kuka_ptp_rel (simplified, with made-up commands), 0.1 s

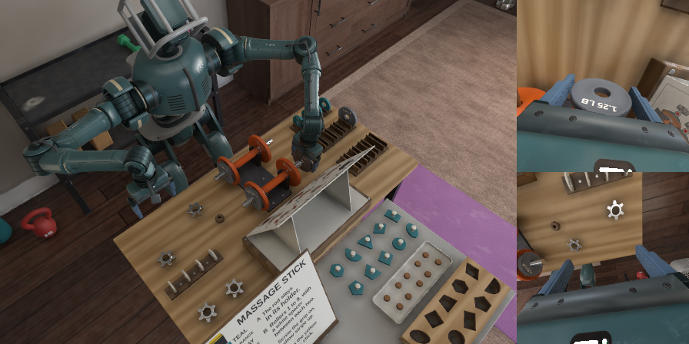R joints 122 70 -108 112 -75 99 -139, 390 -335 248, -2 0 -100, 0 -100 0, 110. L joints 100 39 -116 87 103 -74 134, 497 222 75, -9 0 -100, 100 0 -9, 95. Torso joints 353. Base. Camera 1085 -508 1216, -46 39 -79, 67 74 -3

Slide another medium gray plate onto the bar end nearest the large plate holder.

L: PTP_REL {A1 -0.07, A2 -0.34, A3 0.11, A4 -0.01, A5 0.00, A6 -0.01, A7 0.34}
L: GRIP(85.0)
